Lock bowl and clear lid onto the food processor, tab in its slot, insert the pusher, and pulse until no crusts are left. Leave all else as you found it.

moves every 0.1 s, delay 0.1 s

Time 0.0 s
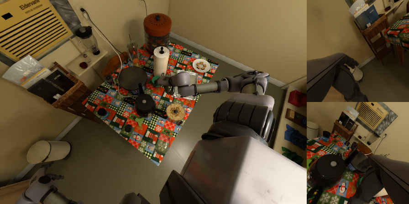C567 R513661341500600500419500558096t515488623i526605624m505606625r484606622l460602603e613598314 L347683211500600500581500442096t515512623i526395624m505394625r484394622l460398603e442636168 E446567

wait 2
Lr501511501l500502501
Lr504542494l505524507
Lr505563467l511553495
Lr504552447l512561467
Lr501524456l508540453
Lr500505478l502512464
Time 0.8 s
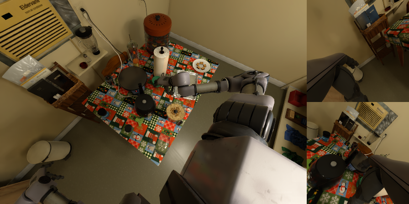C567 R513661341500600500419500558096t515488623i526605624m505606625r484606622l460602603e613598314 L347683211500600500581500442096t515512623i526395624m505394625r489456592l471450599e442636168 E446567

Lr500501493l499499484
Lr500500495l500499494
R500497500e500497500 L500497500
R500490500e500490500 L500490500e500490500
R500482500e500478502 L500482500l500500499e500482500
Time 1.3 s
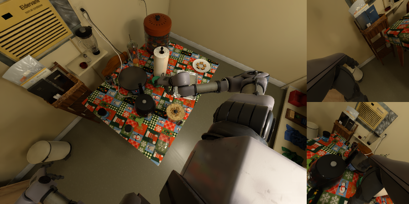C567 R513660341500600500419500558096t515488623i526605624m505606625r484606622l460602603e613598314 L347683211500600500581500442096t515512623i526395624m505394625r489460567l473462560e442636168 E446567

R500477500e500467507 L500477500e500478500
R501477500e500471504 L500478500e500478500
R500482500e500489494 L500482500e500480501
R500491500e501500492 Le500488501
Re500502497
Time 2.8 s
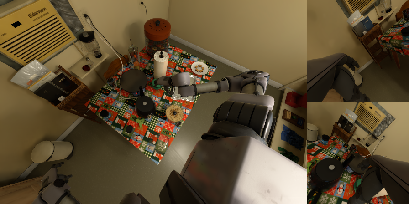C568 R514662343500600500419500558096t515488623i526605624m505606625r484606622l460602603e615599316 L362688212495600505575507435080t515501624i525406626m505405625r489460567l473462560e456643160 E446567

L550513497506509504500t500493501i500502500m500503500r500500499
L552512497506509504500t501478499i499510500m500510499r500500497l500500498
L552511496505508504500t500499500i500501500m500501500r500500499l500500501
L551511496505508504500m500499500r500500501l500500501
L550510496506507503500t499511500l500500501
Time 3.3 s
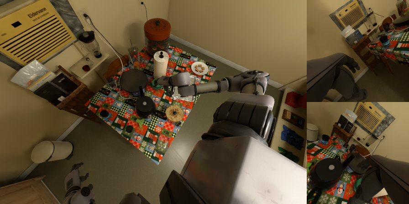C568 R514662343500600500419500558096t515488623i526605624m505606625r484606622l460602603e615599316 L389695211488598515563519425056t516485624i524414626m505414625r489460565l473462559e479646145 E446567

L551508495506506503500r500500501
L551508494505506503500
L552508494504505503500
L552507494504504503500
L552505494504503502500
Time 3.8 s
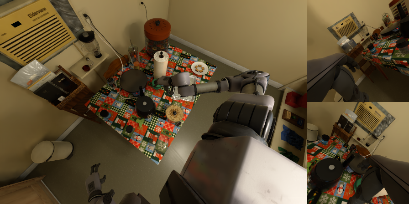C568 R514662343500600500419500558096t515488623i526605624m505606625r484606622l460602603e615599316 L415699208484595525553530421070t515496624i524410626m505410625r489460566l473462560e501642135 E446567

L550505494504503502500
L547504494503502502500
L543503494502501502500
L536502495
L528502496501500500500
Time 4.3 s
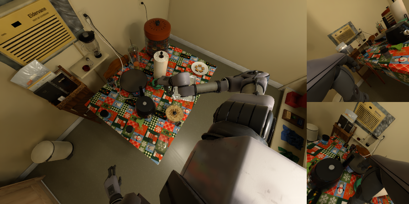C568 R514662343500600500419500558096t515488623i526605624m505606625r484606622l460602603e615599316 L440701205481593531549536421070t515496624i524410626m505410625r489460566l473462560e522633131 E446567

L515501498501500500500
L505500499
hold
hold
hold
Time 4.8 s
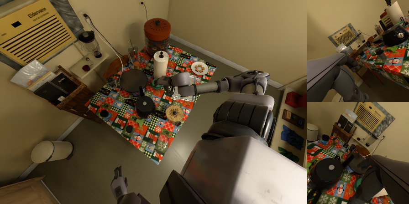C568 R514662343500600500419500558096t515488623i526605624m505606625r484606622l460602603e615599316 L447701204480593532549537421070t515496624i524410626m505410625r489460566l473462560e528630130 E446567

L500500500 B499496499
B497489498
B494480496
B491472495
B488464493
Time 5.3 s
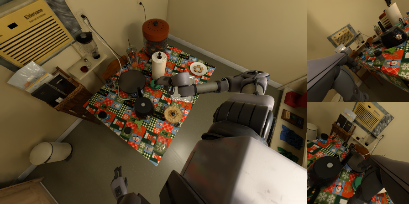C567 R514665346500600500419500559096t515488623i526605624m505606625r484606622l460602603e613602318 L447704207481593532548537421070t515496624i524410626m505410625r489460566l473462560e526633132 E446567

B486457491
B484451490
B482445489
B481440488
B480437487
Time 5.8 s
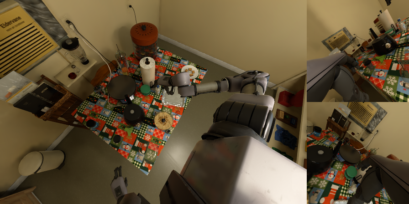C567 R518662344500600500419500559096t515488623i526605624m505606625r484606622l460602603e615599314 L450701206481593532548537421070t515496624i524410626m505410625r489460566l473462560e527630129 E446567

B478433487
B477430486
B477429486
B477429486
B477429486
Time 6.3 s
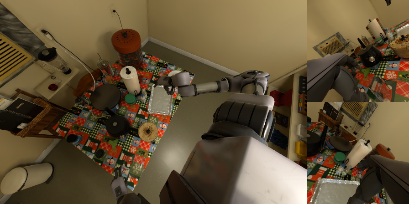C567 R520664348500600500420500560096t515488623i526605624m505606625r484606622l460602603e616602317 L451704210481593532547537420070t515496624i524410626m505410625r489460566l473462560e528632133 E446567

B477431486
B478434487
B480437488
B482442489
B483448489
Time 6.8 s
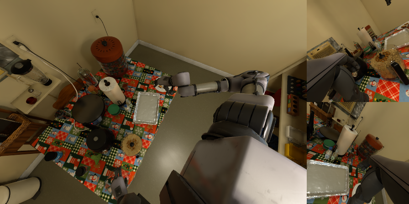C568 R517663340500600500418500558096t515488623i526605624m505606625r484606622l460602603e614601312 L451703201480593532549537421070t515496624i524410626m505410625r489460566l473462560e530631125 E446567

B484453490
B487460492
B490467494
B492474495
B494483496
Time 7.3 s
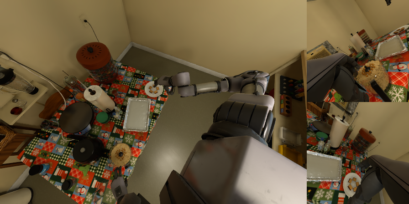C568 R519663342500600500418500558096t515488623i526605624m505606625r484606622l460602603e618600315 L453703203480593532549537421070t515496624i524410626m505410625r489460566l473462560e533631129 E446567

B497491498
hold
hold
hold
hold
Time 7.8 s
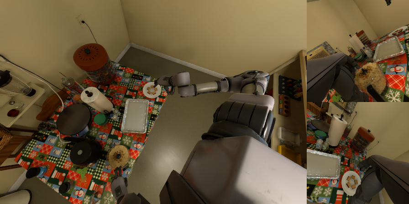C568 R514662342500600500419500559096t515488623i526605624m505606625r484606622l460602603e615599314 L447701204481593532548537421070t515496624i524410626m505410625r489460566l473462560e527630129 E446567

hold
E508499
E529495
E560490
E593484
E623480
E644476
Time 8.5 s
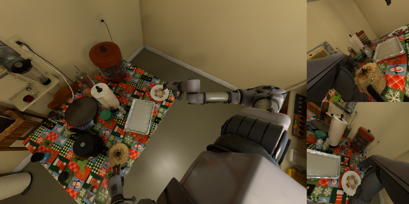C566 R529665346500600500427500568096t515488623i526605624m505606625r484606622l460602603e626602306 L446704217485593534538537416070t515496624i524410626m505410625r489460566l473462560e517633133 E457566

E655474
E656474
E645476
E623480
E594485
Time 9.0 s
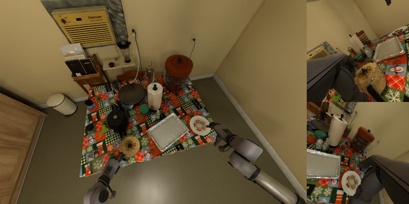C559 R594665289500600500494500600096t515488623i526605624m505606625r484606622l460602603e636602194 L444705253512593535470537412070t515496624i524410626m505410625r489460566l473462560e438633143 E501558

E558490
hold
hold
hold
hold
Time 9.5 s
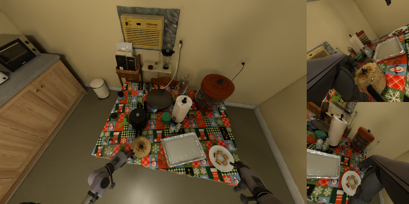C555 R607668249500600500533500594096t515488623i526605624m505606625r484606622l460602603e609605145 L455707274525593528438537431070t515496624i524410626m505410625r489460566l473462560e406636176 E520555

hold
hold
L501508501t500499500m500501500
L501517503t500497500i500503500m500503500
L502522504500499500500t501484500i500506500m500508500r500500499l500500499
L502523504t500499500i500499500m500501500r500500499l500500499
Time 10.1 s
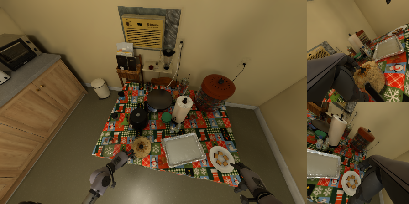C555 R607668248500600500534500594096t515488623i526605624m505606625r484606622l460602603e608605144 L456712275525593528437537432067t515494624i524412626m505412625r489460566l473462560e407637178 E520555

L504522504t500501500i500501500m500500501r500499500l500500501
L505521505m500498500r500500501l500500501
L505517505
L504514504
hold
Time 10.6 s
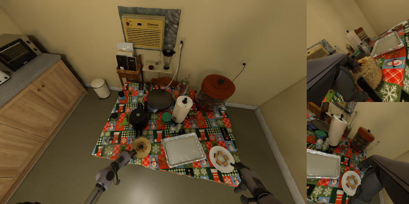C555 R607668248500600500534500594096t515488623i526605624m505606625r484606622l460602603e608605144 L458722278525593528438538431064t515492625i524413626m505414625r489460566l473462560e410642183 E520555

L500502501
hold
Lt500497500i500502500m500503500
Lt500496500i500504500m500505500
Lt500496500m500505500
Lt500496500i500504500m500505500
Lt500496500i500504500m500505500
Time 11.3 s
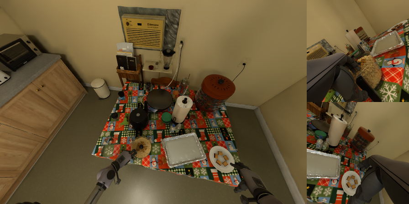C555 R607668248500600500534500594096t515488623i526605624m505606625r484606622l460602603e608605144 L458723278525593528438537431057t515489625i524417626m505418625r489460566l473462560e411643184 E520555

Lt500496500i500504500m500505500
Lt500496500i500505500m500505500
Lt500496500i500505500m500505500
Lt500496500i499506500m500505500
Lt500496500i499506500m500505500
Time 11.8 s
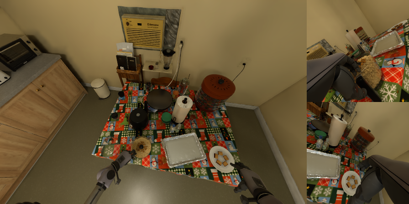C555 R607668248500600500534500594096t515488623i526605624m505606625r484606622l460602603e608605144 L458723278525593528438537431044t515484625i523423626m505425625r489460566l473462560e411643184 E520555

Lt500496500i499506500m500505500
Lt500495500i499506500m500499500
Lt500495500i499507500m500499500
Lt500495500i500501500
Lt500499500i500504499m500501500
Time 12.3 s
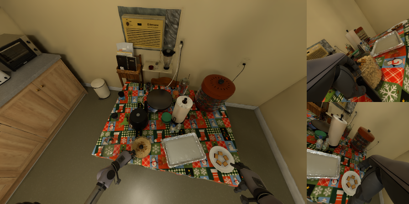C555 R607668248500600500534500594096t515488623i526605624m505606625r484606622l460602603e608605144 L458723278525593528438537431034t515477625i522430626m505427626r489460566l473462560e411643184 E520555

Lt502476493i499515495m500512496r500500498l500500498
Lt505455479i498528490m500524490r500500497
Lt509443463i497536484m500531484l500500497
Lt509445464r500500497
Lt509445464i497537483m500531484r500500497l500500498
Ll500500498
Lm500532484r500500497l500500498
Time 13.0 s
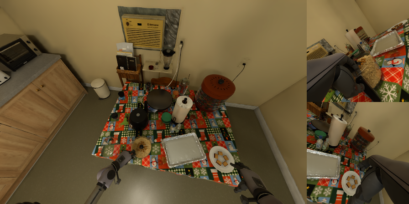C555 R607668248500600500534500594096t515488623i526605624m505606625r484606622l460602603e608605144 L458723278525593527438537431027t514472624i522431626m505429625r489460562l473462557e412643184 E520555

hold
L500495499t512446464r500499497l500499498
L499486499
L498475503501501499500
L497466510501503499500t514445463r500499498l500499498
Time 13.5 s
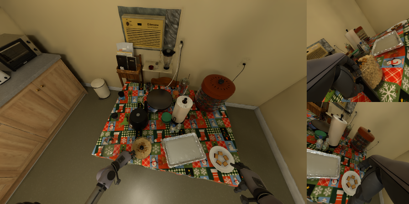C554 R611664248500600500533500594096t515488623i526605624m505606625r484606622l460602603e612602144 L461718277524593527438536430027t511473624i522432626m505429626r488459558l473462554e416639182 E520555

L496460519502505498500
L494456527502508498500
L494455534502510498500i497535484r500499499l500499499
L496457537501511498500
L499459539501511498500
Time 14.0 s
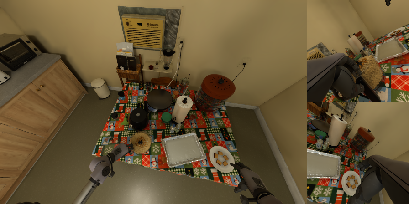C554 R611664248500600500533500594096t515488623i526605624m505606625r484606622l460602603e613601144 L458699287527594523431535437027t513474624i522433626m505430626r488458556l472461552e403637189 E520555

L501461540502510498500
L502464542502507497500
L501467544502504497500
L497471547
L493476549502499498500
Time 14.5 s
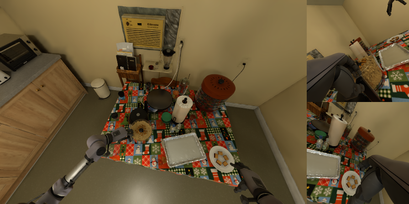C555 R607668248500600500534500594096t515488623i526605624m505606625r484606622l460602603e608605144 L455685308531593519422536449028t514474624i522433626m505430626r488457556l472460551e385639216 E520555

L488482549502496498500
L485488549502493498500
L482494547502492498500
L482500543502492498500
L484506535503493498500
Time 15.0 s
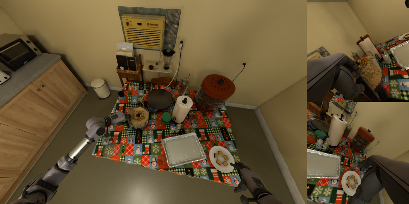C555 R607668248500600500534500594096t515488623i526605624m505606625r484606622l460602603e608605144 L449677333530593521426537444027t514474624i522432626m505430626r488457556l472460551e384638236 E520555

L488510527503494497500
L493510519503495497500
L497508511503497497500
L499505506
hold
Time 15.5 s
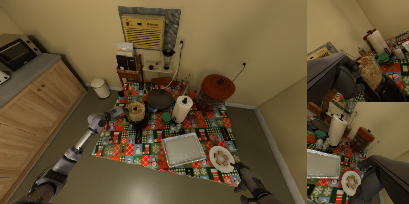C555 R607668248500600500534500594096t515488623i526605624m505606625r484606622l460602603e608605144 L443682346530592526432539438028t515474624i522432626m505431626r488457556l472460551e389640242 E520555

hold
hold
hold
L500498501502500498500
L500497501
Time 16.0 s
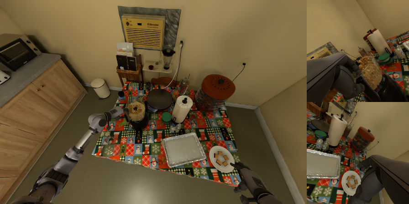C555 R607668248500600500534500594096t515488623i526605624m505606625r484606622l460602603e608605144 L443683347530592526433540438028t515474624i522432626m505431626r488457556l472460551e390641243 E520555

hold
L500496501
hold
hold
Lt512444464i497536483m500530483
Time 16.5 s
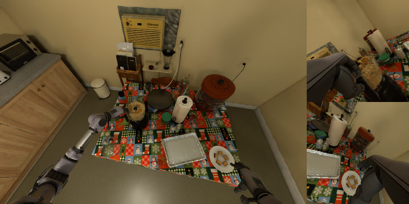C555 R607668248500600500534500594096t515488623i526605624m505606625r484606622l460602603e608605144 L443683347530592527433540438028t515474624i522432626m505431626r488457556l472460551e390641243 E520555

hold
hold
hold
hold
Lt506443463i497536482m500527484
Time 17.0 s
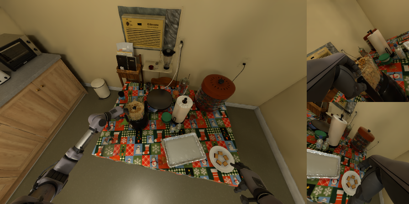C555 R607668248500600500534500594096t515488623i526605624m505606625r484606622l460602603e608605144 L443683347530592527433540438027t520475624i522432626m505433625r488457556l472460551e390641243 E520555

hold
hold
hold
Lt504443464m500526485
hold
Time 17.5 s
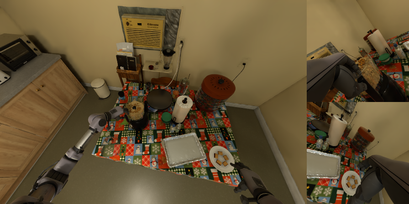C555 R607668248500600500534500594096t515488623i526605624m505606625r484606622l460602603e608605144 L443683347530592527433540438027t521475624i522432626m505433625r488457556l472460551e390641243 E520555

hold
hold
hold
hold
hold
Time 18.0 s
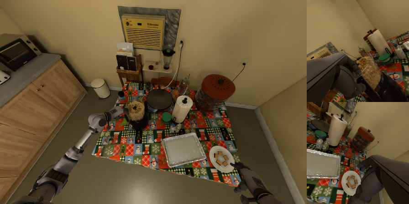C555 R607668248500600500534500594096t515488623i526605624m505606625r484606622l460602603e608605144 L443683347530592527433540438027t517475624i522433626m505432625r488457556l472460551e390641243 E520555

hold
hold
Lt507444464m500528484
hold
hold
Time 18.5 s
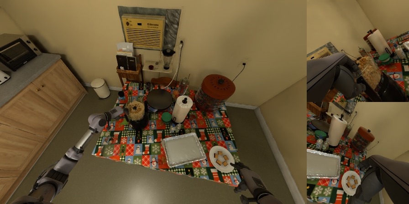C555 R607668248500600500534500594096t515488623i526605624m505606625r484606622l460602603e608605144 L443683347530592527433540438027t517475624i522433626m505432625r488457556l472460551e390641243 E520555

hold
hold
hold
hold
hold
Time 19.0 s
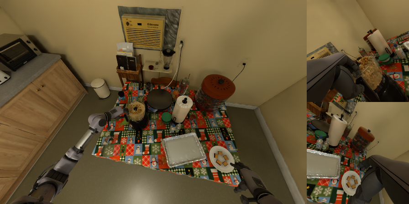C555 R607668248500600500534500594096t515488623i526605624m505606625r484606622l460602603e608605144 L443683347530592527433540438027t513475623i522433626m505431625r488457556l472460551e390641243 E520555

hold
hold
hold
hold
hold
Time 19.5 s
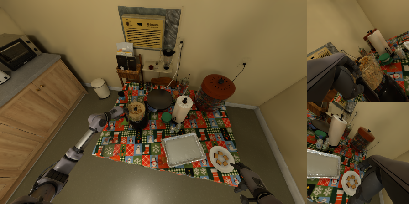C555 R607668248500600500534500594096t515488623i526605624m505606625r484606622l460602603e608605144 L443683347530592527433540438027t512475623i522434626m505431625r488457556l472460551e390641243 E520555

hold
hold
hold
Lt513443464i497534483m500530483
hold
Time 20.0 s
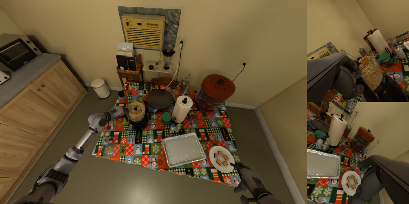C555 R607668248500600500534500594096t515488623i526605624m505606625r484606622l460602603e608605144 L443683347530592527433540438027t512475623i522434626m505431625r488457556l472460551e390641243 E520555

hold
hold
hold
hold
hold
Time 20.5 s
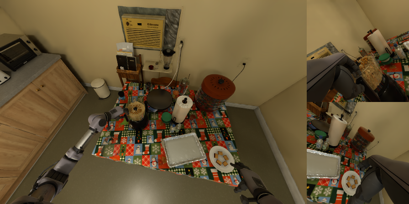C555 R607668248500600500534500594096t515488623i526605624m505606625r484606622l460602603e608605144 L443683347530592527433540438028t513475624i522434626m505431625r488457556l472460551e390641243 E520555

hold
hold
hold
hold
Lt513443464
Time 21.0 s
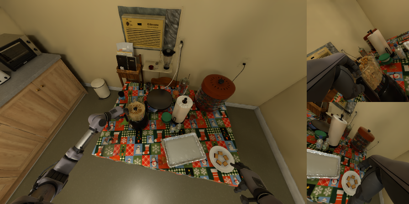C555 R607668248500600500534500594096t515488623i526605624m505606625r484606622l460602603e608605144 L443683347530592527433540438028t513475624i522434626m505431625r488457556l472460551e390641243 E520555

hold
hold
hold
hold
Lm500526484
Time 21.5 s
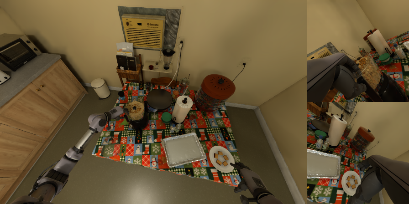C555 R607668248500600500534500594096t515488623i526605624m505606625r484606622l460602603e608605144 L443683347530592527433540438027t519476624i522433626m505433625r488457556l472460551e390641243 E520555

hold
hold
hold
Lt505442464
hold
